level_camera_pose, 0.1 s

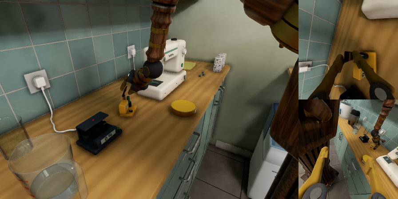R 500 106 552, -80 38 -46, -51 -3 86, 100. L -104 308 671, -55 63 55, 80 58 13, 24. Camera 416, -1 48 88, 100 1 0
R625527388420538454449497586100 L474577418445563555580558513024

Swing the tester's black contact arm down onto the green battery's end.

L477580417445562556577564504024
